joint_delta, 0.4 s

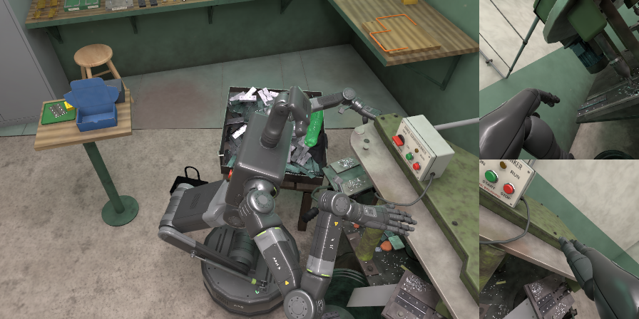R joints 80 54 -32 139 58 -98 53, 460 -198 988, 33 5 -94, 93 17 34, 29, tips 56 104 74, 27 143 97, 5 153 102, -17 142 102, -40 122 85. L joints 15 54 19 71 114 -60 -72, 526 530 743, 50 -28 -82, -71 41 -57, 96, tips 15 11 123, 24 -105 125, 7 -106 125, -10 -40 66, -21 -39 60. Torso joints 150. Base. Camera 196 -897 2017, -17 65 -74, 97 23 -2

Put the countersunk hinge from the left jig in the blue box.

R500500500500500500500501t499500500m500500500r500503496l500499501 L590358513370549473305466t499476501i500516501m500520500r500500499l500500500 B500500500
